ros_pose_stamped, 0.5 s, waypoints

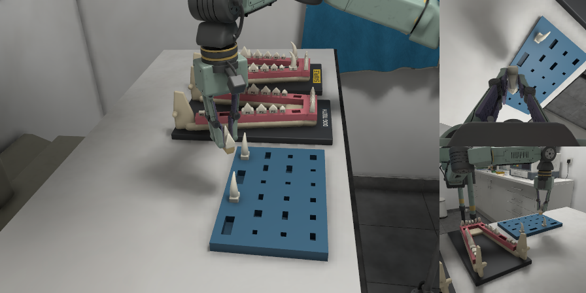R 721 269 142, 0 1 -100, -87 -50 -1, 19. Camera 599 960 538, 16 -84 -52, -99 -15 -7
pose: {position: {x: 0.7210, y: 0.2695, z: 0.1422}, orientation: {x: -0.866, y: 0.501, z: 0.000, w: 0.004}}
gripper: {position: 0.0195}

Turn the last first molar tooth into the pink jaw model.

pose: {position: {x: 0.7397, y: 0.1193, z: 0.1436}, orientation: {x: -0.985, y: 0.173, z: 0.001, w: 0.000}}
gripper: {position: 0.0147}
